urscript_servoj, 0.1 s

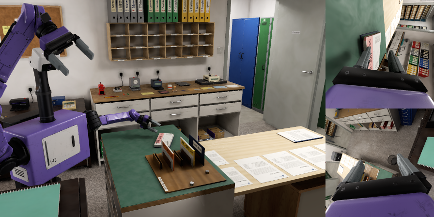R joints 150 24 107 64 43 140 14, 419 -128 676, 73 13 -67, -19 -90 -38, 94. L joints 117 144 76 72 112 62 -7, 155 820 71, 86 29 -43, 44 2 90, 50. Torso joints 743. Base. Camera 1065 -738 782, -46 84 -30, 88 48 -1
servoj([2.6115, 0.4161, 1.8628, 1.1163, 0.7435, 2.4515, 0.2451]) # right
rq_move(0) # right
servoj([2.0422, 2.5107, 1.3323, 1.2581, 1.9633, 1.0749, -0.1305]) # left
rq_move(120) # left
set_torso([0.743])
set_base([0.000, 0.000, 0.0000])

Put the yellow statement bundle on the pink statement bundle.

servoj([2.6100, 0.4177, 1.8639, 1.1178, 0.7437, 2.4507, 0.2463]) # right
servoj([2.0029, 2.4915, 1.3392, 1.3071, 1.9407, 1.0985, -0.1580]) # left
rq_move(158) # left
set_base([0.000, 0.000, 0.0001])
